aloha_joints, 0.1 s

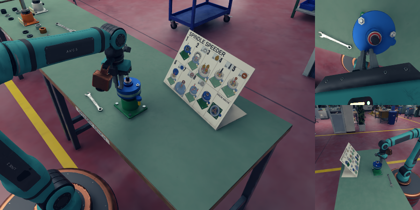R joints -15 -17 118 0 79 155, 469 109 157, 0 0 -100, 64 -77 0, 12. Camera 118 -678 789, 43 61 -66, 82 -58 -1
[-0.262, -0.290, 2.055, -0.003, 1.372, 2.710, 0.11]

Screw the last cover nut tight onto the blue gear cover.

[-0.262, -0.290, 2.055, -0.003, 1.373, 2.710, 0.25]
